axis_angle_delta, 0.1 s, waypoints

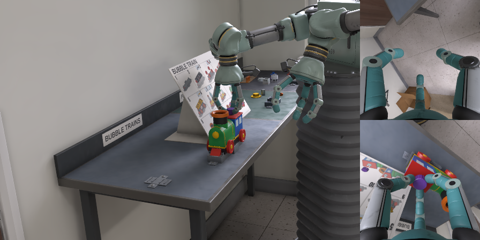R 487 -48 132, -1 0 -100, 69 72 -1, 24, tips 0 -20 146, 17 10 146, -17 10 146. L 457 299 200, 45 8 -89, -62 -69 -37, 73, tips 0 45 147, 39 -22 146, -39 -22 147. Base. Camera 1082 1353 566, -27 -92 -29, -95 31 -7

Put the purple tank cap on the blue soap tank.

right position: 0.0 0.0 -0.1; rotation: -0.01 0.01 1.00 5.3; gripper: 1.0; thumb: 0.0 0.0 -0.1; index: -0.1 0.0 0.0; middle: 0.0 -0.1 0.0
left position: 0.1 0.0 0.0; gripper: 7.4; thumb: 0.0 0.0 0.0; index: 0.0 0.0 0.0; middle: -0.1 0.0 0.0
base: 0.0 0.0 0.1
